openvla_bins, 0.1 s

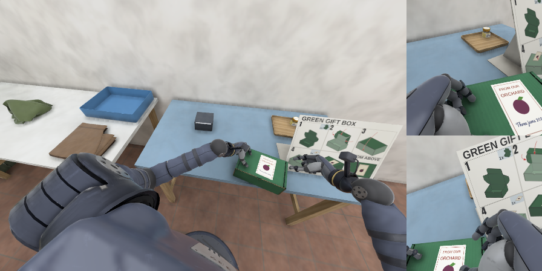R 385 115 570, -62 14 78, 65 -47 60, 29, tips 15 17 124, 15 77 125, 7 44 75, -10 41 66, -21 39 60. L 225 116 678, 55 72 43, -44 68 -59, 39, tips 16 -9 124, 15 -83 125, 6 -43 74, -10 -40 66, -21 -39 60. Base. Head 35 48. Camera 674, 0 -67 -74

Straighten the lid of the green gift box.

128 128 128 128 128 128 77 128 128 128 128 128 128 128 128 128 128 128 128 128 128 128 128 128 129 128 128 128 98 128 128 128 128 128 128 128 128 128 128 128 128 128 128 128 128 128 128 128 128
